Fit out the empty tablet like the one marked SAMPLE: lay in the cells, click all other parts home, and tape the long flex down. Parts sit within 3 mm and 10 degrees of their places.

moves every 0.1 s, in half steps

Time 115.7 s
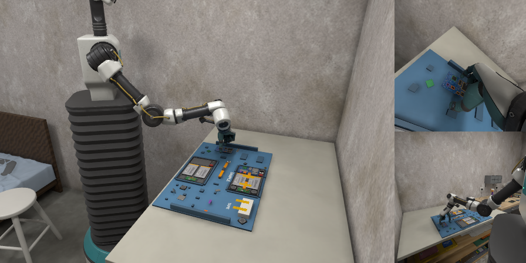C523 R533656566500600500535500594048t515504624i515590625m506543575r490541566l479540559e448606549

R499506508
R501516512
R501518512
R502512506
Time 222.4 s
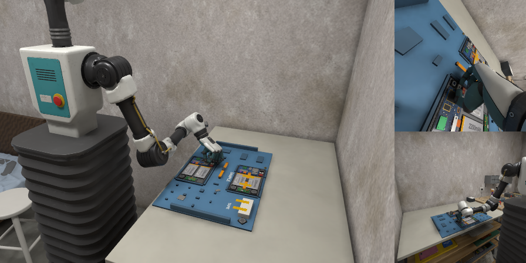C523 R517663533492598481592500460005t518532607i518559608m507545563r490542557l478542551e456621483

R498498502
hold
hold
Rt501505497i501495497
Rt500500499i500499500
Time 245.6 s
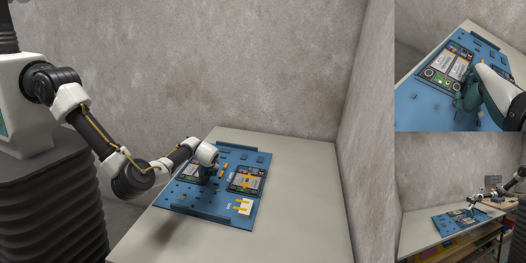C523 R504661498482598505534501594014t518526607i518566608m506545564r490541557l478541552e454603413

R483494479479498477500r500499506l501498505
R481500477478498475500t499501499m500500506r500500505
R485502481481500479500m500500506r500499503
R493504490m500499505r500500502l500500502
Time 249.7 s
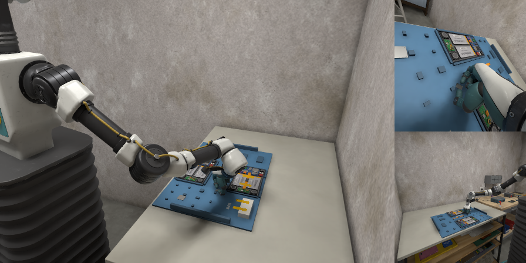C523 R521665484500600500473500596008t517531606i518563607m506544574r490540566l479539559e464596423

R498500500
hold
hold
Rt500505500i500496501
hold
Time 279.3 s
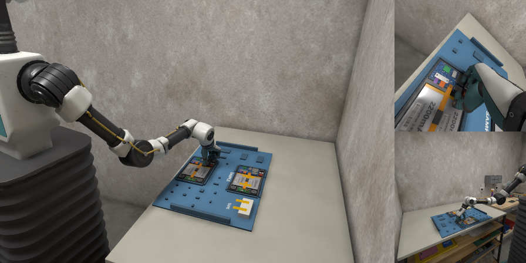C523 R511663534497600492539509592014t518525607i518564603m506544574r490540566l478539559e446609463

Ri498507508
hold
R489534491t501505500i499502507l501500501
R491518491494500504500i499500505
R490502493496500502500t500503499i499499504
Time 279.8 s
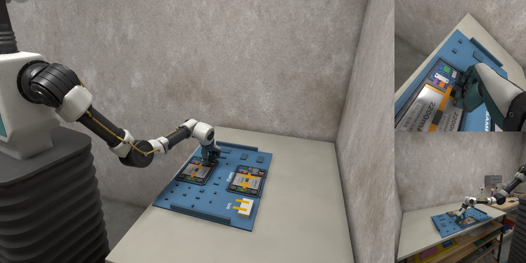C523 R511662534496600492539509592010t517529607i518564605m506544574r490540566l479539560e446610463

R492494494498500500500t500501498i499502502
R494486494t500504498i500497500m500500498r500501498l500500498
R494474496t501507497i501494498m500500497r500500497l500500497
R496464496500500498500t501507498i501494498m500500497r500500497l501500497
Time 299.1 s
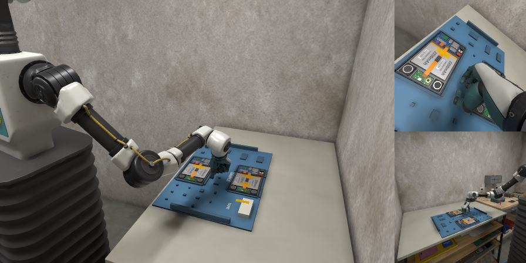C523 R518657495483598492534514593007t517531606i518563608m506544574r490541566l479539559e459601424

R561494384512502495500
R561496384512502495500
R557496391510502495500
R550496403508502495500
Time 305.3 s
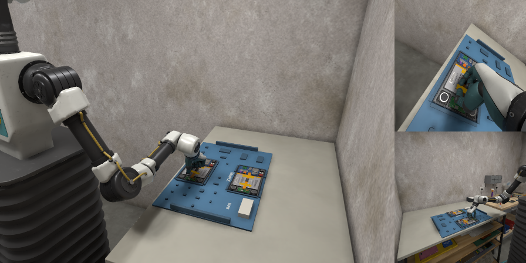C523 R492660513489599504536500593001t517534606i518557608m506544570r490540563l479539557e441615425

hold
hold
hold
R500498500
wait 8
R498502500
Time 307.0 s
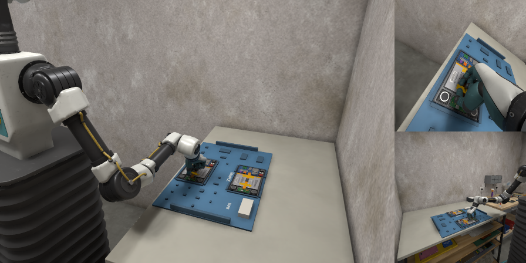C523 R492662512489599505537500593001t517534606i518557608m506544570r490540563l479539557e440616425

hold
hold
R498498502
hold
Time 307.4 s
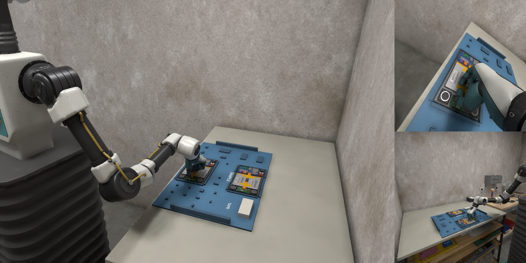C523 R492663512489599505537500593001t517534606i518557608m506544570r490540563l479539557e440616425

hold
hold
Rt500501500i500499500
Rt500499500i500499500
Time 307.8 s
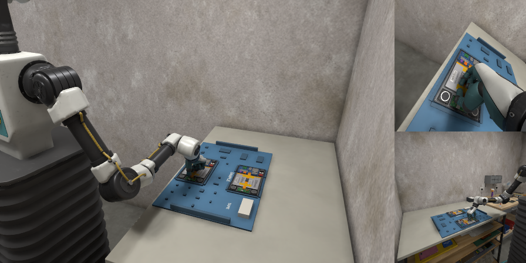C523 R492663512489599505537500593001t517534606i518557608m506544570r490540563l479539557e440616425

Rt500498500i500502500
Rt500498500i500503500
Rt500499500
Rt500501500
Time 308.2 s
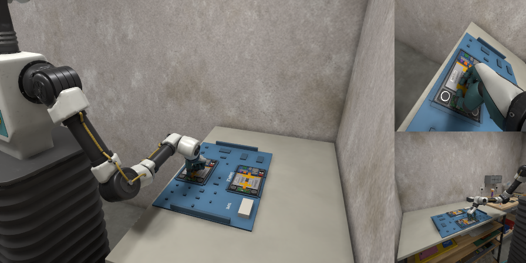C523 R492663512489599505537500593004t517532606i519558608m506544570r490540563l479539557e440616425

Rt500501500i499503500
Rm500500501
hold
Rm500500502r500500502l500500501
Rm500500502l500500502
R498496500t500496500i499503500m500500502
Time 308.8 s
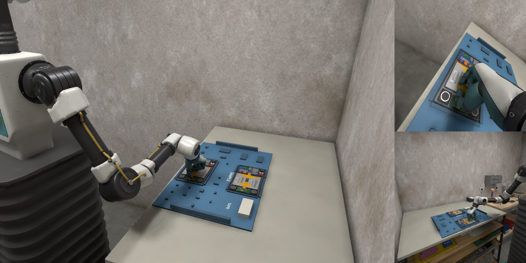C523 R492663512489599505537500593005t517533606i518561608m506543572r490540564l479539558e440616425

R498492500m500500502r500500501
R498488496498500500500i500502500l500500501
R495488482486498507500r500500501
R494492468473496514500
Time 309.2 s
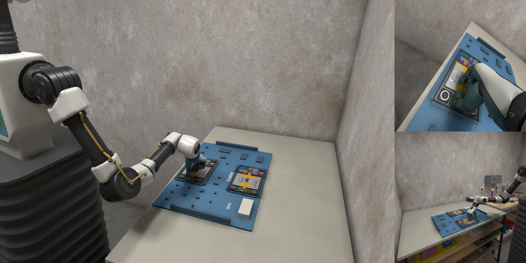C523 R492662511487599501536504593010t517529606i518564608m506543574r490540566l478539559e441615425

R496498474477496513500
R497504488
R496508498496500502500
R498508502
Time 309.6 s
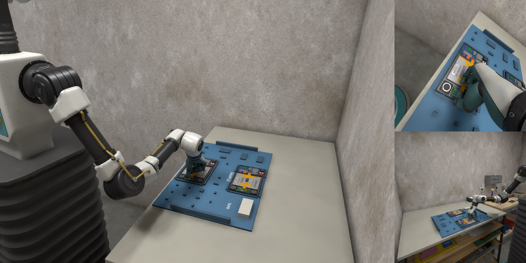C523 R492662507482598491534515593010t517529606i518564607m506543574r490540566l478539560e443614426

R498510502
R496510500498500500500i499502501
R496510498i499503502
R496508498i499504503
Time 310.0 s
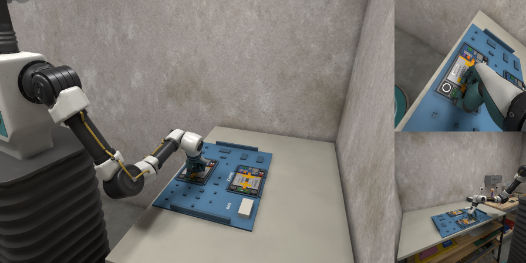C523 R492662507482598491534515593009t517529606i518562605m506543574r490540566l478539560e443615427

R496500498i499504504
R498492496
R512490493500500500500i499504504
R525492490
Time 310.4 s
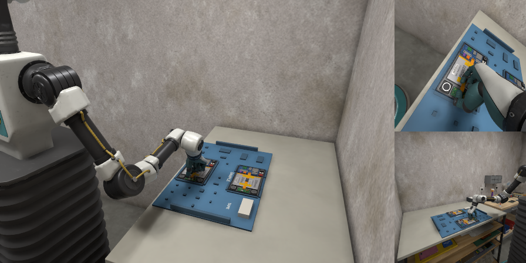C523 R492661506482598490534515593010t517529606i517565609m506543574r490540566l478539560e444614426

R523496491i499502501
R510502497
R500506502
R496508502498500502500i500501500
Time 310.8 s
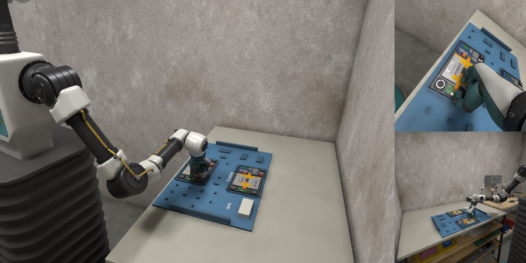C523 R496662505482598491534515593011t517529606i517566609m506543574r490540566l478539560e446613426

R496510500i500501500
R496512500
hold
hold
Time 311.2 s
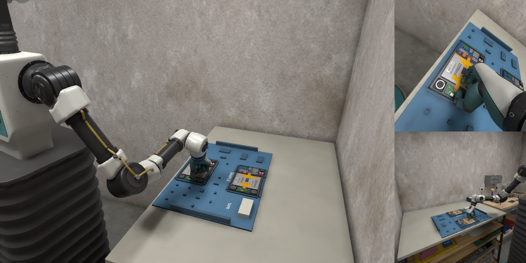C523 R496662506482598491534515593010t517529606i518564606m506543574r490540566l478539560e446613427

R494500498
R496492496498500500500i499502503
R510492493
R523494489
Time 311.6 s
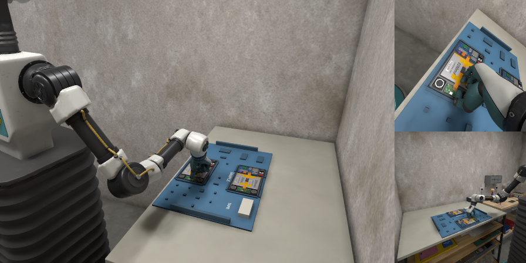C523 R497661505482598490534516593011t517529606i517566609m506543574r490540566l478539560e447612426

R523498491500500500500
R508502497i500499499
R498506500
R496508502i500499499
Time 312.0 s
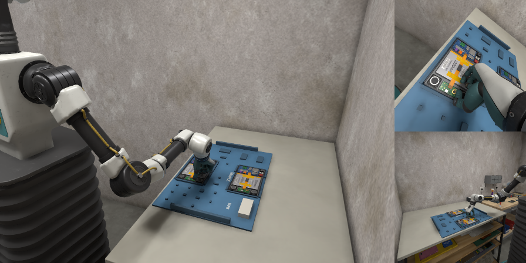C523 R499662504482598491534515593010t517529606i518565608m506543574r490540566l478539560e448611426

R496510500498500500500
R496512500
R496510498496500502500
hold
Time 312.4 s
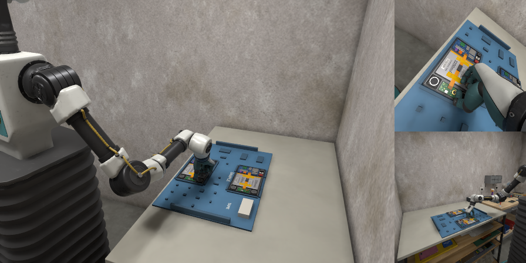C523 R500662504482598490534515593010t517529606i518563606m506543574r490540566l478539560e448611427

R494500496498500502500i499502503
R494490496500500500500
R496476498i499502503
R496468500
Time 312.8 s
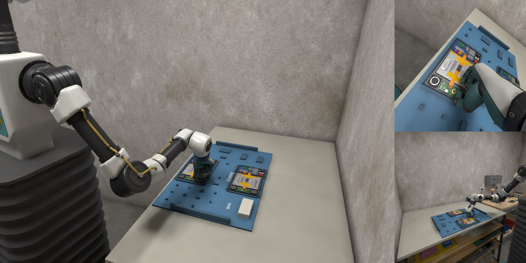C523 R499660504482598491534515593011t517529606i517566609m506543574r490540566l478539560e449611425

R498472502i500500499
Ri500499499
hold
R498498500
hold
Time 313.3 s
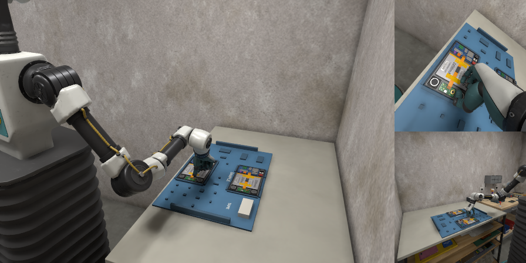C523 R499658504482598490534516593010t517529606i517565608m506543574r490540566l478539560e450610424

R500492500t499489501i499511499
R502484500502500500500t497482509i498518509
R508468499504500498500t497483510
R514454495504500498500i499510507
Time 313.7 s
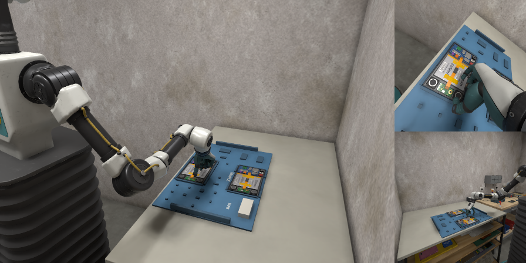C523 R501654504482598492535514593037t514511615i515583617m506543574r490540566l478539560e451608423

R522438493504500498500t500495503
R526426494506502498500
R528424494508502497500
R524430494506500496500
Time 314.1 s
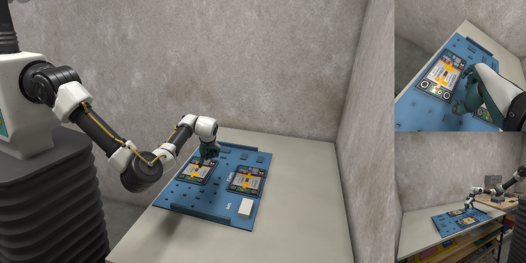C523 R506640502484599496536509593041t515508617i515585618m506543574r490540566l478539560e459599417

R518444495504500498500
R512458499504500498500
R506474500
hold
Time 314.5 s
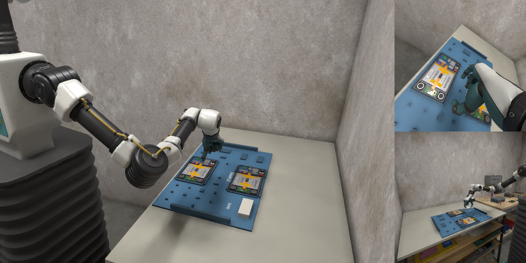C523 R509633502485599499535507593041t515508617i515585618m506543574r490540566l478539560e464592413

hold
hold
hold
hold
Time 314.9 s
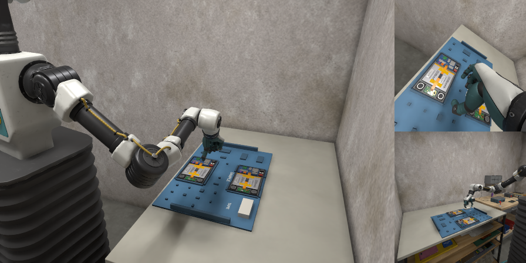C523 R509633502485599499535507593041t515508617i515585618m506543574r490540566l478539560e464592413

hold
hold
hold
hold
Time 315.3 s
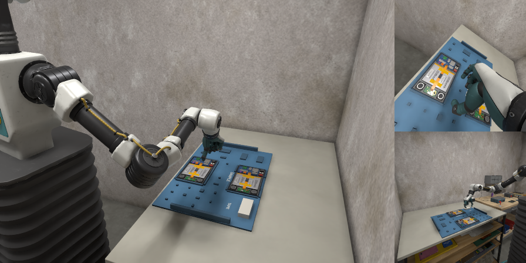C523 R509633502485599499535507593041t515508617i515585618m506543574r490540566l478539560e464592413

done
